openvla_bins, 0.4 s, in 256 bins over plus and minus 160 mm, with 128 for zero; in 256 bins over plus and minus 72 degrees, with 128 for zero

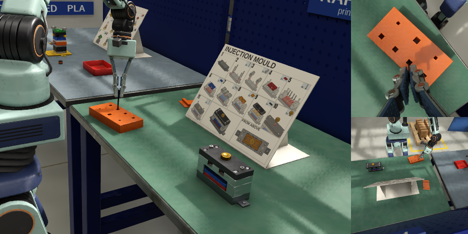R -200 -89 1364, -7 99 10, -97 -5 -22, 4. Base. Camera 548, 8 -92 -39

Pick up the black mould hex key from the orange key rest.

129 122 127 128 128 128 1 128 128 128
